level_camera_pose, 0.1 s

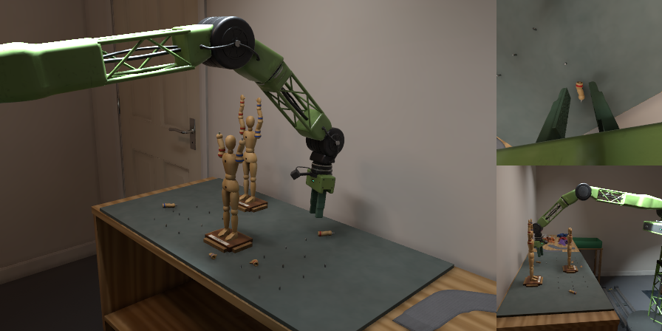R 218 565 1397, -8 99 -7, -27 5 96, 33. Base. Camera 1487, 0 28 96, 100 -1 0
R555641599492599493473505596033 B500500500

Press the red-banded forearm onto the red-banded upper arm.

R562649599499600499477500597033
